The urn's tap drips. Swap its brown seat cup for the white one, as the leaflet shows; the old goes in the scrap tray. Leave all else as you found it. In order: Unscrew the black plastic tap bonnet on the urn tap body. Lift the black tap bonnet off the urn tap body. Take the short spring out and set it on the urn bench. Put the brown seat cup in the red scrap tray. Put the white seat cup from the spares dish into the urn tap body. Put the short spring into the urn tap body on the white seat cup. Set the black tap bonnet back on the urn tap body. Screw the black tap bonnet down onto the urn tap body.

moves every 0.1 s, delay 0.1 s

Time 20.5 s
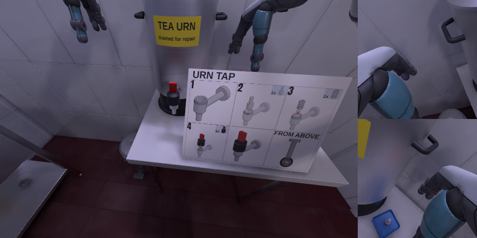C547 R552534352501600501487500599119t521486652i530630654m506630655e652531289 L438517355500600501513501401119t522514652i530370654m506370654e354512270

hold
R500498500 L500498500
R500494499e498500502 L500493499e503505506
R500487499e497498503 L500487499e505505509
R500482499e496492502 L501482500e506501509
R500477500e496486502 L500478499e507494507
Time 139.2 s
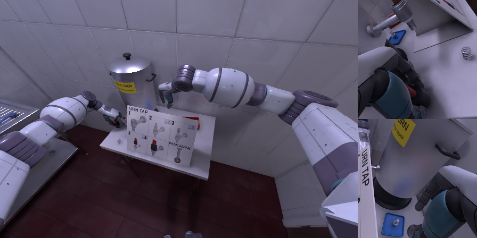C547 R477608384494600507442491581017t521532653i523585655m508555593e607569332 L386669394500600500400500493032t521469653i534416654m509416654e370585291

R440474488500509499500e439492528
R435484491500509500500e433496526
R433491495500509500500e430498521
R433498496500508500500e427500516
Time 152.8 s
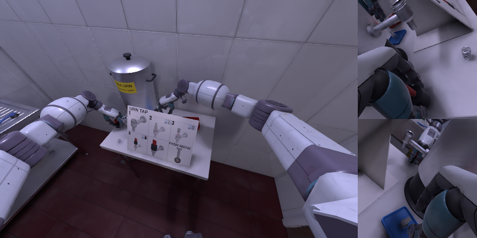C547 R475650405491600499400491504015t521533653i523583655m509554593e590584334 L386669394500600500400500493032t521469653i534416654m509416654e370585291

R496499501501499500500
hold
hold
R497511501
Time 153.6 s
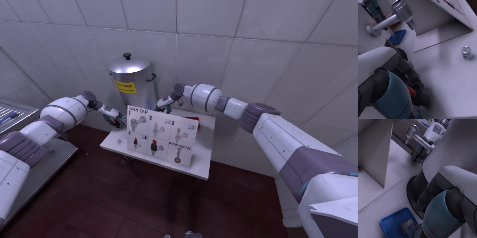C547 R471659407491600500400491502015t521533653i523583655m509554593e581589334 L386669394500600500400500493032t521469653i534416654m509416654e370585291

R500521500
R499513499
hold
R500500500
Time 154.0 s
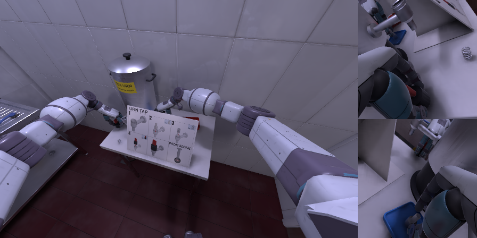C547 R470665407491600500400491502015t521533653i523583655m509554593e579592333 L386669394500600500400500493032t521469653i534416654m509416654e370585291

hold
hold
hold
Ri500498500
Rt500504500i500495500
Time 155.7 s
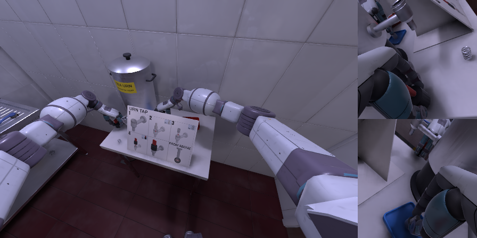C547 R471665407491600500400491502000t521541653i525568655m509554590e579592333 L386669394500600500400500493032t521469653i534416654m509416654e370585291

R500478500500503500500t501511497i501490497m500500496
R498464496500507500500i501490497m500500496e518481504
R497455491499511500500m500500496e526474504
R495444484499514500500e530468504
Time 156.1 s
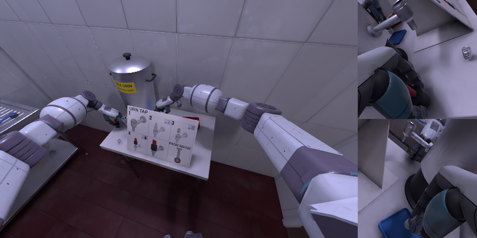C547 R470655405492600501401491509000t521541653i525568655m509554585e583588334 L386669394500600500400500493032t521469653i534416654m509416654e370585291

R494439478500514500500m500500496e529466503
R492435475500515500500e526464503
R492436474499516500500t502510497m500500497e521465503
R491437473499516501500m500501497e516468503
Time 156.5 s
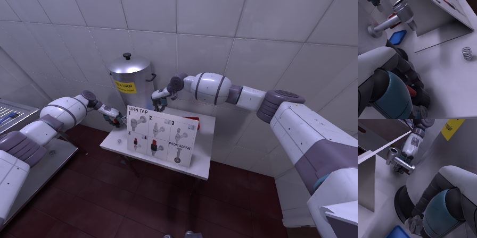C547 R468631397492600503405491530000t521541653i525568655m509554581e594574336 L386669394500600500400500493032t521469653i534416654m509416654e370585291

R491436474499517500500
R488436474499518500500
R483439475499519500500
R468449478499519500500
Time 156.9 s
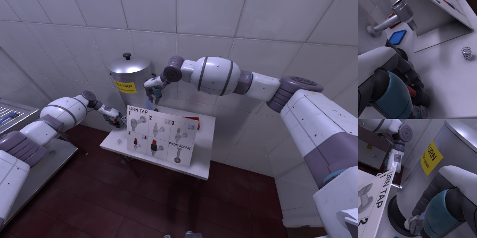C547 R464606386492600505415491552000t521541653i525568655m509555579e599562337 L386669394500600500400500493032t521469653i534416654m509416654e370585291

R453461482499520500500e453479520
R438479488498520499500e435485522
R431492494499519499500e425491519
R429502496499519499500e419497514
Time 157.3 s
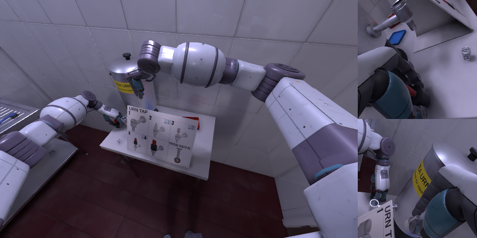C547 R445592380494600505433492573000t521541653i525568655m509555579e583554344 L386669394500600500400500493032t521469653i534416654m509416654e370585291

R432509497500519500500e419501508
R442528496500521500500e426511501
R455546497500522499500
R474557498500520499500
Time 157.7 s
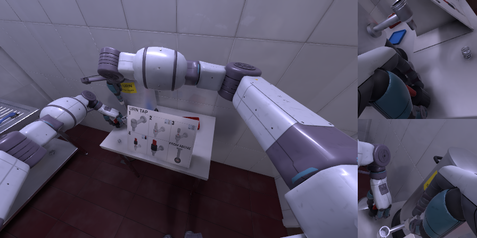C547 R420598379496600506455492589000t521542653i525568655m509555579e552554347 L386669394500600500400500493032t521469653i534416654m509416654e370585291

R489559499501516499500e473531492
R499549500501512500500e486525494
R500534499501507500500
R501518500
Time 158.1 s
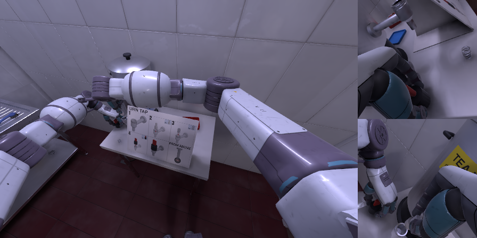C547 R415618379497600508475492596000t521542653i525568655m509555579e539565344 L386669394500600500400500493032t521469653i534416654m509416654e370585290

R500507500500501500500
hold
hold
R500501499
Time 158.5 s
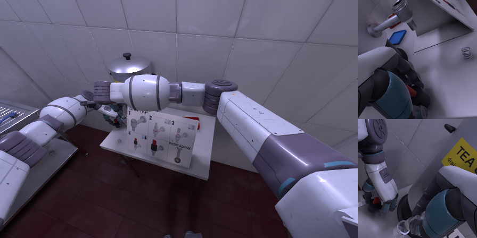C547 R415621379498600508477492597000t521542653i525568655m509555579e538568343 L386669394500600500400500493032t521469653i534416654m509416654e370585291

hold
hold
R499502501
R499504501
R499506501
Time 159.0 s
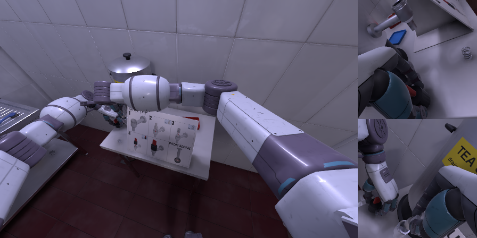C547 R415622379498600508476492597000t521542653i525568655m509555579e538568343 L386669394500600500400500493032t521469653i534416654m509416654e370585291

R499505501
R499505501
R499505500 Lt501480495
R500505500
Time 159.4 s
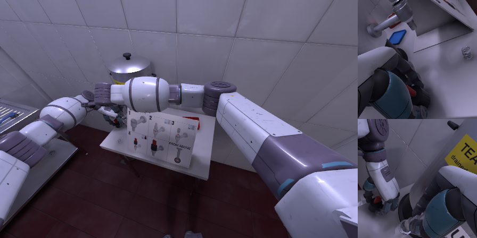C547 R414624379498600508476492597000t521542653i525568655m509555579e537570343 L386669394500600500400500493032t521469653i534416654m509416654e370585291

R500505500t503510497m500501500
R500505500
R500505500
R500505500
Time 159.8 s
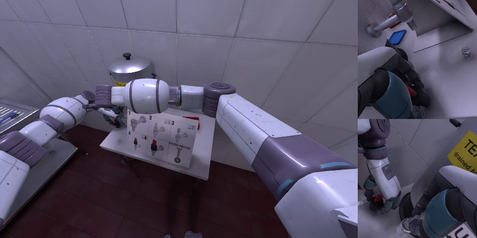C547 R414626379498600508476492597000t522541653i525568655m509556579e537571343 L386669394500600500400500493032t520469653i534416654m509416654e370585291

R500505500
R500506500
R500505500
R500505500e500499500
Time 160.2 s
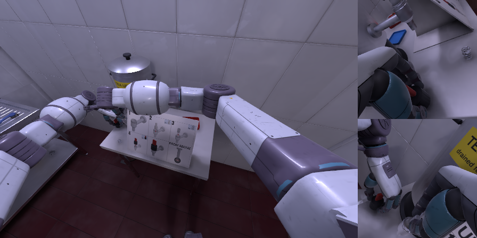C547 R414628379498600508476492597000t522541653i525568655m509556579e537572342 L386669394500600500400500493032t520469653i534416654m509416654e370585291

R500505499
R500505500
R500505499
R500505500
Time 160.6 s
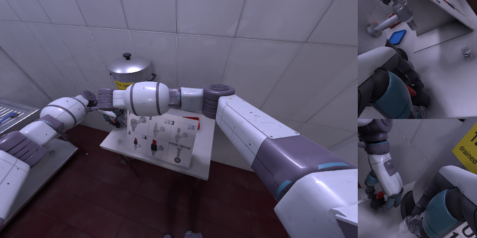C547 R414630380498600508476492597000t522541653i525568655m509556579e537572342 L386669394500600500400500493032t520469653i534416654m509416654e370585291

R500505500
R500504500
R500503500
hold
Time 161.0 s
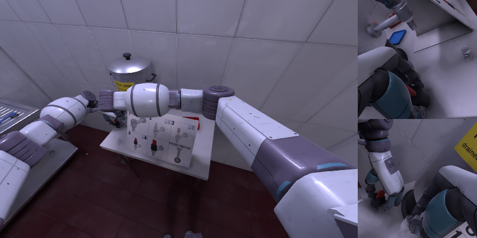C547 R414632379498600508476492597000t522542653i524568655m509556579e537573342 L386669394500600500400500493032t520469653i534416654m509416654e370585291

R500500500
hold
hold
hold
